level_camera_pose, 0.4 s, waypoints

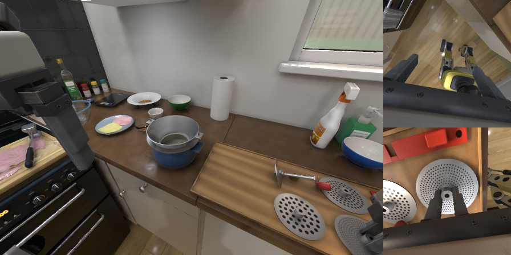R 425 406 124, -1 100 0, -44 0 -90, 21. L -187 121 113, 0 100 0, 100 0 5, 110. Base. Camera 1353, 0 57 82, 100 0 0
R606602281499600500456500410021 L453530278500600500600500505110 B500500500

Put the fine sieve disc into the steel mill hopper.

R606590281500600500456500410000
